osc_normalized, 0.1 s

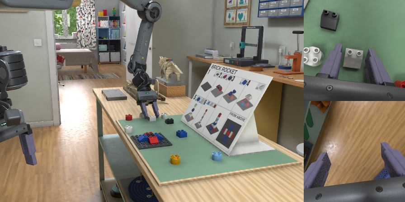R 532 -311 933, 7 10 -99, 22 -97 -8, 94. L 197 447 834, 66 -28 -70, -40 -92 0, 44. Base. Camera 1183 -525 1235, -69 68 -23, 70 71 0

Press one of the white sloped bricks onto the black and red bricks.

[0.000, 0.000, 0.000, 0.000, 0.000, 0.000, -1.00, 0.000, 0.000, 0.000, 0.000, 0.000, 0.000, 0.91, 0.000, 0.000, 0.000]
